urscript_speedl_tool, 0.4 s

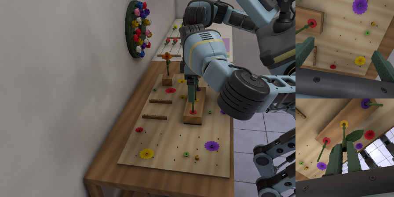R 158 498 1057, 0 100 0, 71 -1 71, 10. L 118 503 839, 0 100 1, -26 0 -96, 110. Base. Camera 1545, -5 53 85, 99 10 0

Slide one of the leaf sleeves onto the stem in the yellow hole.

speedl(in_tool([0.000, -0.004, 0.026, 0.00, 0.00, 0.00]), a=5) # right
rq_move(238) # right
speedl(in_tool([0.000, 0.000, 0.000, 0.00, 0.00, 0.00]), a=5) # left
rq_move(0) # left
set_base([0.000, 0.000, 0.000])
